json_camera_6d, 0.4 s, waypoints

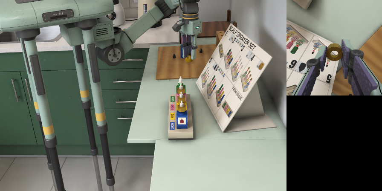R 197 -174 1499, 6 89 45, -55 -34 76, 25. Base. Camera 1585, -7 -89 -44
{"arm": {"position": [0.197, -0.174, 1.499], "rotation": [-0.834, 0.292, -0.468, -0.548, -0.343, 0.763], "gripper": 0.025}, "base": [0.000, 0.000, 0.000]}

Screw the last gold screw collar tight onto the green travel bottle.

{"arm": {"position": [0.147, -0.135, 1.372], "rotation": [-0.609, 0.389, -0.691, -0.790, -0.220, 0.572], "gripper": 0.001}, "base": [0.000, 0.000, 0.000]}
